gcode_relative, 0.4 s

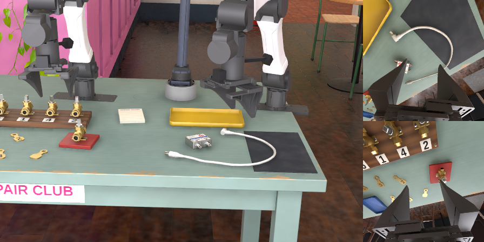R 399 -291 919, 5 6 -100, -2 100 6, 75. L 404 190 905, 0 0 -100, 77 64 0, 75. Camera 1857 145 1390, -94 -7 -34, -9 100 3

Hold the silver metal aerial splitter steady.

T2 G91 G1 X5.1 Y-55.1 Z-10.1 A0.4 B-0.5 C-34.4 S75.0
